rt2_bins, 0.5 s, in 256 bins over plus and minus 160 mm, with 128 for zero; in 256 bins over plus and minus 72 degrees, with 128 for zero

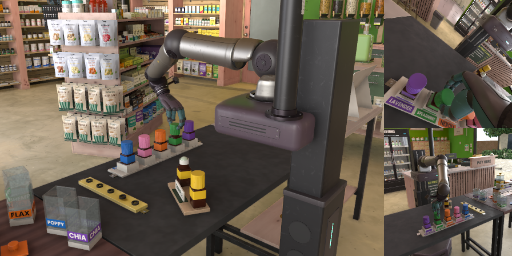R 578 -149 119, 0 0 -100, -100 7 0, 36, tips 15 21 124, 23 72 125, 6 72 125, -10 43 56, -22 42 51. Base. Camera -442 946 582, 62 -73 -30, -76 -65 0

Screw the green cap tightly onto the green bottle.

0 128 129 127 128 128 118 199 129 130 127 128 128 128 128 127 128 128 128 128 128 128 128 128 128 128
